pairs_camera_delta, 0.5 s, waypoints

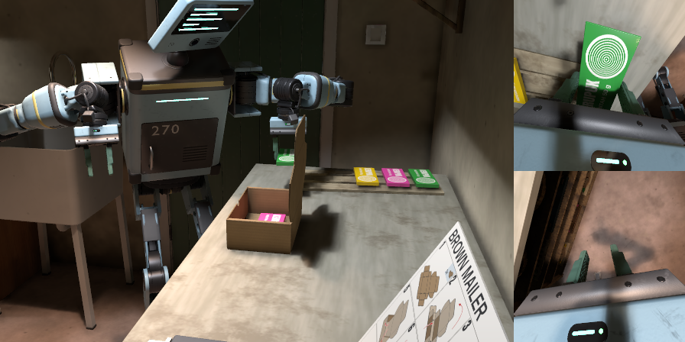R -418 2 1370, 14 99 -9, -93 10 -36, 40. L 101 -48 1613, 3 95 30, -99 0 12, 67. Base. Camera 556, 0 -95 -30

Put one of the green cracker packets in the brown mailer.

R: position x=+0 y=+0 z=+0 rotation rx=+0.0 ry=+0.0 rz=-0.1 | L: position x=-72 y=+30 z=-103 rotation rx=-0.2 ry=+1.4 rz=+0.5 grip=-2 | base forward=+0 left=+0 turn_left=+0.0
